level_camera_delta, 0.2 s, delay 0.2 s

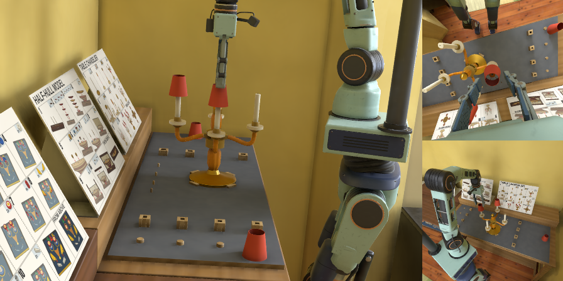R 43 261 1677, -1 100 0, 1 0 -100, 63. Base. Camera 1418, 2 26 97, 100 -6 0

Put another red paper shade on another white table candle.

R513477435500499496508 B500500500
